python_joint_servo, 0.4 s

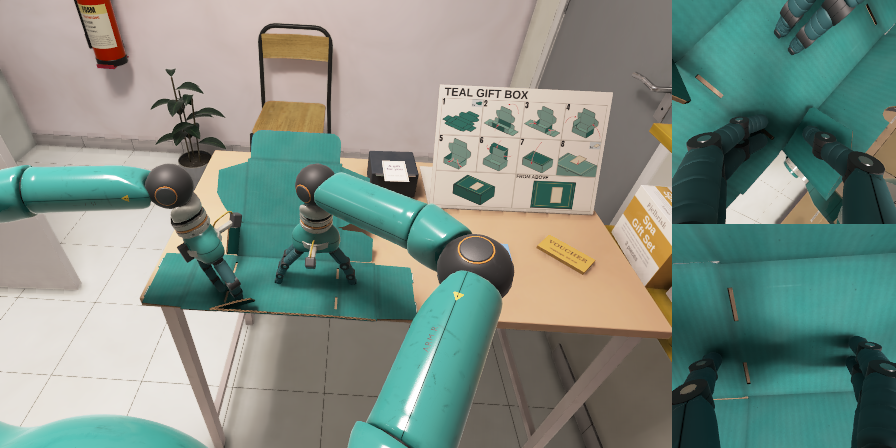R joints 128 53 -88 87 102 -83 -37, 571 -93 16, 1 1 -100, -14 99 0, 126, tips 0 -76 145, 12 75 146, -12 75 147. L joints 121 65 -77 108 -73 71 -59, 487 56 38, -3 -32 -95, -62 -73 27, 37, tips 0 29 147, 12 -25 147, -12 -25 147. Torso joints 310. Base. Camera 6 -220 667, 74 12 -66, 19 -98 4
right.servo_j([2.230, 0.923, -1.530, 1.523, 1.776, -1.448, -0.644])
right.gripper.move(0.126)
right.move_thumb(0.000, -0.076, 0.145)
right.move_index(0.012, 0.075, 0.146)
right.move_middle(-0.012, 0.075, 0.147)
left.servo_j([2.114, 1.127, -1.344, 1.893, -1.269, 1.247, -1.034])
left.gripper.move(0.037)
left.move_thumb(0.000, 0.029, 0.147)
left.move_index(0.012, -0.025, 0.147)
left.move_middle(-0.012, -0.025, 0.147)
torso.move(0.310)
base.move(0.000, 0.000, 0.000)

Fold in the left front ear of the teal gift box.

right.servo_j([2.208, 0.914, -1.543, 1.520, 1.764, -1.429, -0.647])
right.gripper.move(0.118)
right.move_thumb(0.000, -0.065, 0.149)
right.move_index(0.012, 0.067, 0.149)
right.move_middle(-0.012, 0.071, 0.148)
left.servo_j([2.096, 1.098, -1.339, 1.886, -1.248, 1.251, -1.081])
left.gripper.move(0.038)
left.move_thumb(0.000, 0.030, 0.146)
left.move_index(0.012, -0.024, 0.147)
